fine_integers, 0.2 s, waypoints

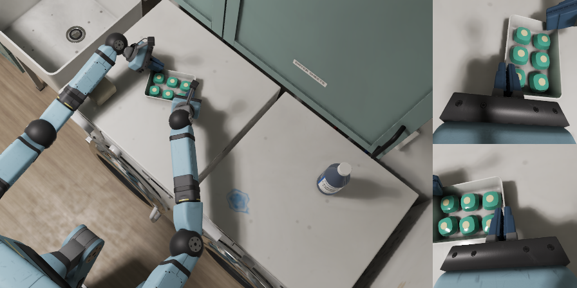R 842 151 47, 70 40 -59, 49 -87 0, 3. L 853 317 49, 40 -71 -58, -87 -49 0, 3. Camera 341 -330 1497, 28 19 -94, 66 -75 4
84188,15061,4727,-25259,-6650,-12767,301,85255,31706,4923,21073,-12360,10861,298

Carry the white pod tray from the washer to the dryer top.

84176,15046,4610,-25134,-6636,-12989,2401,85374,31637,4615,21076,-12228,10966,2398
